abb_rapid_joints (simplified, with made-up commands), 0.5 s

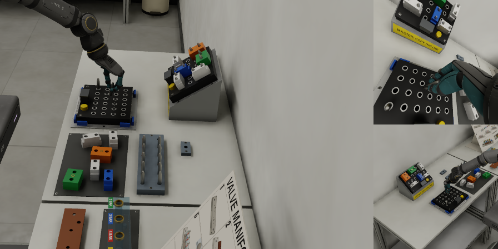R joints -29 16 1 111 -33 37 81, 464 191 81, -10 18 -98, 90 -41 -17, 3, tips 12 31 105, 18 46 106, 3 45 105. Torso joints 525. Base. Camera 568 -1222 880, 8 83 -55, 100 -5 8
MoveAbsJ [-29.2,15.6,1.2,110.8,-32.8,36.8,81.4], v10, fine, tool0;
g_MoveTo 2.6;
Set_thumb [11.9,30.7,104.9];
Set_index [18.1,46.4,106.2];
Set_middle [3.2,45.4,104.8];
Set_torso [524.7];
Set_base [0.0,0.0,0.0];

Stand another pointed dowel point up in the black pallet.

MoveAbsJ [-34.4,13.5,3.3,115.9,-33.4,36.4,90.0], v150, fine, tool0;
g_MoveTo 0.0;
Set_thumb [13.2,37.3,103.0];
Set_index [17.4,40.4,104.2];
Set_middle [3.3,45.6,104.3];
